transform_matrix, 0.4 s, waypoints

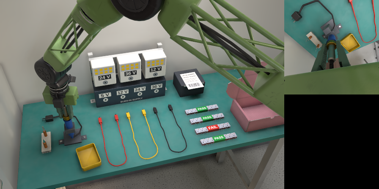R 1009 -29 138, 0 0 -100, -93 -37 0, 27. Base. Camera 431 522 931, 32 -67 -67, -90 -43 0
matrix: 0.366 -0.930 0.002 1.009 -0.930 -0.366 -0.001 -0.029 0.002 -0.001 -1.000 0.138; gripper: 0.027
base: 0.000 0.000 0.000

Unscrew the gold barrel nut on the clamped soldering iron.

matrix: 0.282 -0.959 0.002 1.009 -0.959 -0.282 -0.002 -0.029 0.002 -0.001 -1.000 0.137; gripper: 0.042
